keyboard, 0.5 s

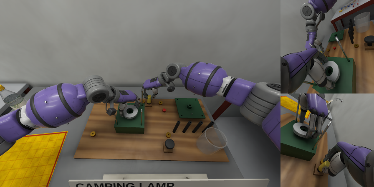R 51 472 415, 0 100 0, -94 0 34, 14, tips 15 30 124, 24 59 125, 6 59 125, -10 43 56. L -50 441 303, 1 100 -1, -77 0 -64, 64, tips 15 -6 125, 23 -84 126, 6 -85 125, -10 -43 56. Base. Head 0 47. Camera 1287, 0 73 68, 100 0 0

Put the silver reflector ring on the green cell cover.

R> x14 L> f15 x15
